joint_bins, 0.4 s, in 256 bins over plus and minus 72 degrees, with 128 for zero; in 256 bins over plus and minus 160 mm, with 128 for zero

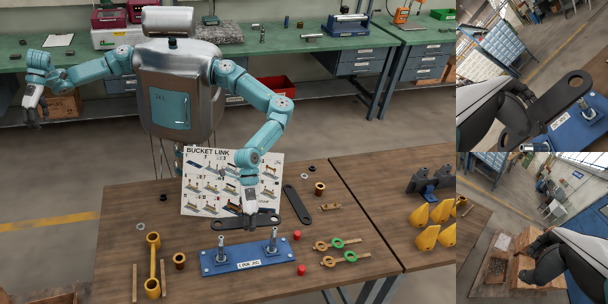R joints 70 49 -31 102 59 -101 27, 522 -317 434, 0 0 -100, 100 8 0, 36, tips 15 21 124, 23 72 125, 7 72 125. L joints 72 66 -76 83 52 -59 56, 556 487 222, 0 -1 -100, -87 -49 0, 43, tips 14 -11 125, 24 -69 125, 7 -70 125. Torso joints 402. Base. Camera 1293 644 1118, -75 -23 -62, -31 95 2

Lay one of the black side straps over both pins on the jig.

128 128 128 128 128 128 128 98 128 128 128 128 128 128 128 128 128 132 128 122 124 131 132 126 75 128 128 128 128 128 128 128 128 128 129 128 128 128
